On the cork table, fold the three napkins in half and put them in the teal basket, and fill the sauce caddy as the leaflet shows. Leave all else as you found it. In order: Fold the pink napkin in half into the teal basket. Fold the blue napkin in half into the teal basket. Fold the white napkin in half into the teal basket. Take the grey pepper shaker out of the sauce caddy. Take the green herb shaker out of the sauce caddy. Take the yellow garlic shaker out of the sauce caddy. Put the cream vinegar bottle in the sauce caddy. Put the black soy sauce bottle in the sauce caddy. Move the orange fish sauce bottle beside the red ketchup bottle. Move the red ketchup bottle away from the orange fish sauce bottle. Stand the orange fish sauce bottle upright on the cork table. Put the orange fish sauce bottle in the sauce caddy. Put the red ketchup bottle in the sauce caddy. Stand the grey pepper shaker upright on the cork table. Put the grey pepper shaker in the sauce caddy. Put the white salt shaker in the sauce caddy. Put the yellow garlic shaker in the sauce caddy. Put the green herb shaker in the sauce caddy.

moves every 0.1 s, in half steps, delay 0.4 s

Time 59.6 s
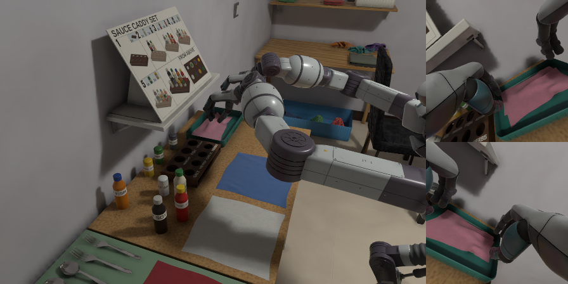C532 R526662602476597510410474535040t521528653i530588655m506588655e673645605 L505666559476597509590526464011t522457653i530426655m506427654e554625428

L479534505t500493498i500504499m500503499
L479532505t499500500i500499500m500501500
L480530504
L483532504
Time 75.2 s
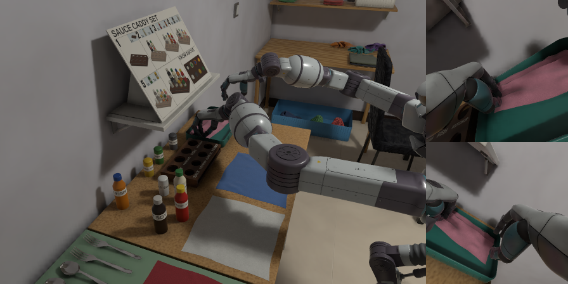C532 R526661602476597510410474535040t521528653i530588655m506588655e673645605 L492686561476597510590526465000t522449651i530433653m506432653e555640433

L510504495t499506502i500496501m500497501
L513504495
L511504494t499507502i500497500
L510504495t499507502
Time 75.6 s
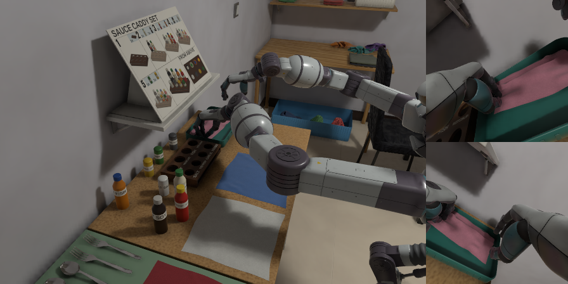C532 R526661602476597510410474535040t521528653i530588655m506588655e673645605 L495686561476596510590526465000t522451652i530432654m506431654e555640431

L510506495t500508502
L511506497
L513504495t500508502
L513504495
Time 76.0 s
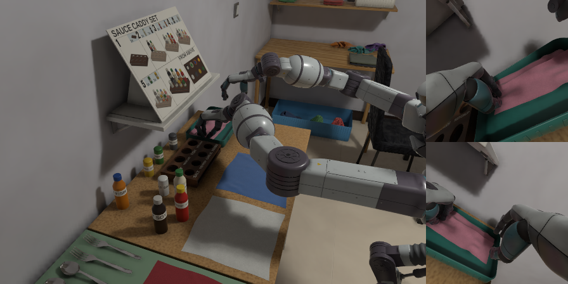C532 R526661602476597510410474535040t521528653i530588655m506588655e673645605 L497686560476596510590526465003t521453653i530429654m506429654e554641430

L511506497t500508502
L511506497
L511506497
L513506495
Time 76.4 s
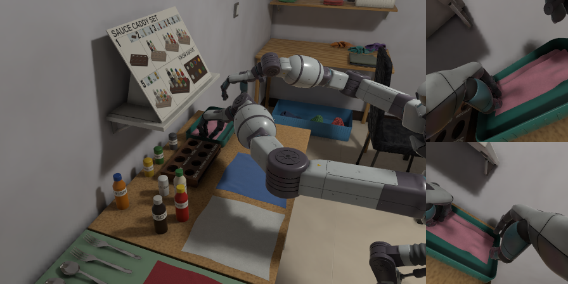C532 R526661602476597510410474535040t521528653i530588655m506588655e673645605 L499686559476596510590526465006t521455653i530429654m506429654e554641428

L511506494
L507504495
L504504498t499505500
hold
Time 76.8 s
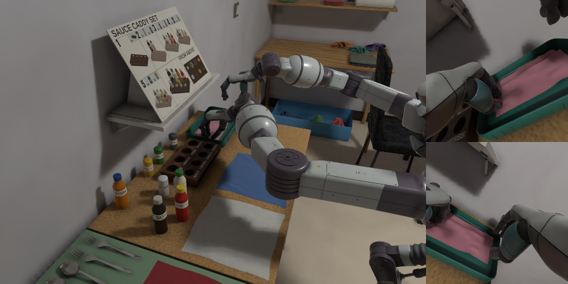C532 R526661602476597510410474535040t521528653i530588655m506588655e673645605 L502685558476596510590527465007t521456654i530429654m506429654e553641427

L500506500t499503500
Lt500502500
Lt500501501
hold
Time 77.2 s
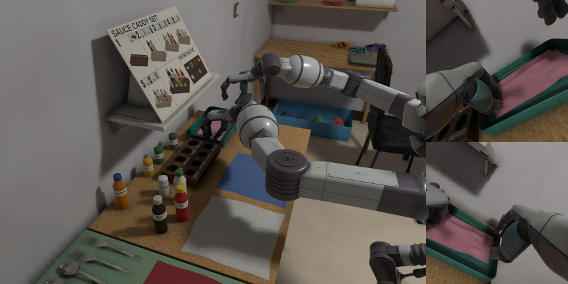C532 R526661602476597510410474535040t521528653i530588655m506588655e673645605 L503685558476596510590526465009t521458653i530429654m506429654e553641426

L500500500t500500501
L499498499
L499490499t500499500
L499480499
L500468500t500498499
L503462500
L506458500499498501500
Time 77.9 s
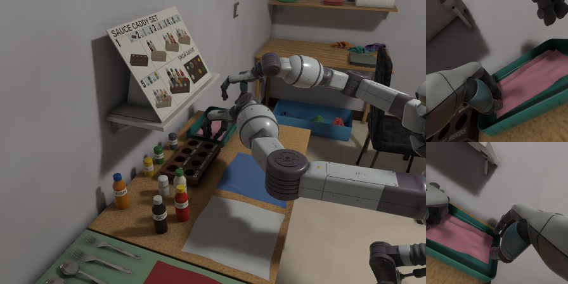C532 R526662602476597510410474535040t521528653i530588655m506588655e673645605 L503685557476597510590526465009t521458654i530429654m506429654e553641426

L510460495t500499500e500472500
L513462495499500499500
L512460492
L514460494
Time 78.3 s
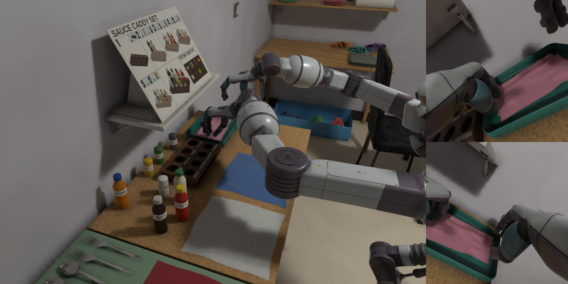C532 R526661602476597510410474535040t521528653i530588655m506588655e673645605 L503677557475596510590526465007t521456653i530429654m506429654e553637426

L515462495
L514464496
L513466495e500478494
L510474495e500478494
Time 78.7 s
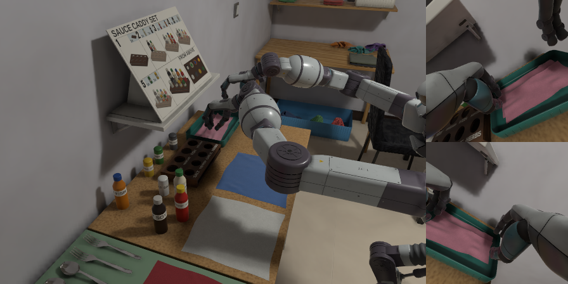C532 R526661602476597510410474535040t521528653i530588655m506588655e673645605 L506670556476597509590526465006t521455653i530429654m506429654e553633425

L506482497
L503492500
L500496500
hold
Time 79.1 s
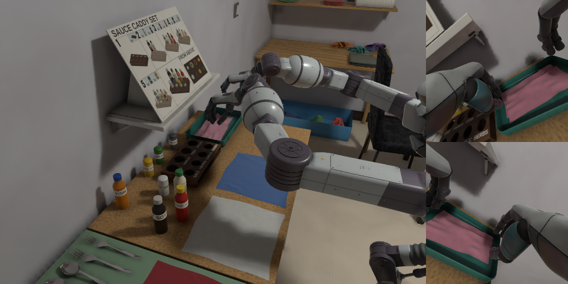C532 R526661602476597510410474535040t521528653i530588655m506588655e673645605 L509662555476597509590526465006t521455653i530429654m506429654e553629424

hold
hold
R505500494t500497501i500503500m500503500 L505500494t500504500i500497500m500496500
R511500485500500497500t500493501i500507500m500507500 L511500485t500507500i500493500m500493500
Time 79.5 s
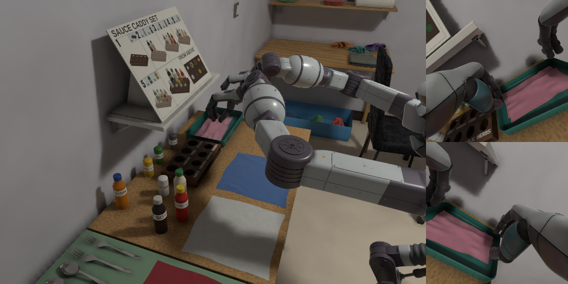C532 R526661602476597510410474535040t521528653i530588655m506588655e673645605 L509661555476597509590526465006t521455653i530429654m506429654e553628424

R520500469498500496500t500491500i500510499m500510500 L518500471500500497500t500510500i500490500m500490500
R528498455497500494500t500489500i500511500m500511500 L526500459500500494500t500511500i500489500m500489500
R535498443497500494500t500489500i500511500m500511500 L534500447498500493500t500512500i500489500m500489500
R539496436498500493500 L539498439495500493500t500512500i500489500m500489500e489494447
R541498434497500492500t500495500 L541498437497500492500t500512500i500489500m500489500e490490445
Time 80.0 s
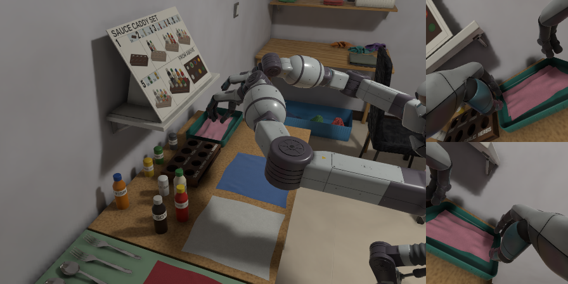C532 R529662598478597509410476535055t521520653i530596655m506596655e674645605 L512661551477597509590525465022t521463653i530421654m506421654e552628421

R542498433497500492500 L541500437497500492500t500512500i500489500m500489500
R539500433497498492500 L539500436495500490500t500512500i500489500m500489500
R536502430497498492500 L538502434495500490500t500511500i500489500m500490500
R532504429497500492500 L532504435497500492500i500493500m500493500
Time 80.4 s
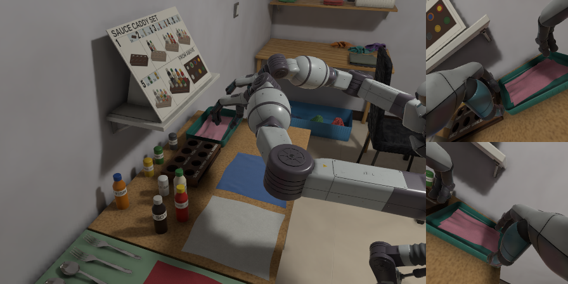C532 R536661587481598508409480536073t521511654i530605655m506605655e677644606 L519661540480598508591521464046t521475653i530409654m506409654e550628410

R528504428497502492500 L528508434497500492500e496502442
R523508427495502493500 L522510428495500493500e497502438
R519510425495500493500 L518510427495502493500e500500435
R516512423498500493500 L513512426497502492500e501508431
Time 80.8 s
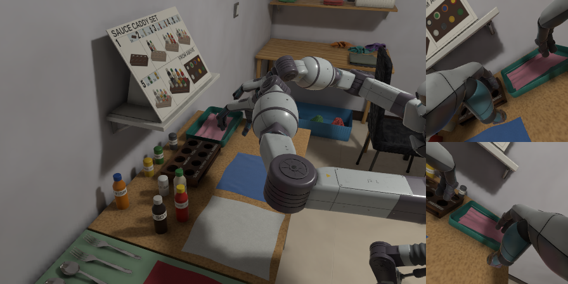C532 R545662571486599506408485536074t521511654i530605655m506605655e677643606 L527662525486599506592516464073t521489653i530395654m506395654e548629399

R513512420498502493500e464494489 L512512424497502492500e502508429
R512516422498502493500 L510518423495502493500e505512429
R512512422497502494500 L512514424497502494500e509504427
R513514423497502494500 L512516424495500493500
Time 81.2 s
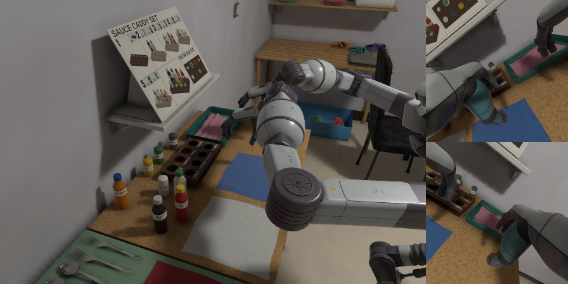C532 R549664555490599504408489537074t521511654i530605655m506605655e673644605 L531664510490599504592511463074t521490653i530395654m506395654e548630385

R513514423497502494500 L511512426498500493500
R513516423497500492500 L511514426498502493500
R512514422498500493500 L510514423497502494500
R512514422497502494500 L511514426495502493500e519504428
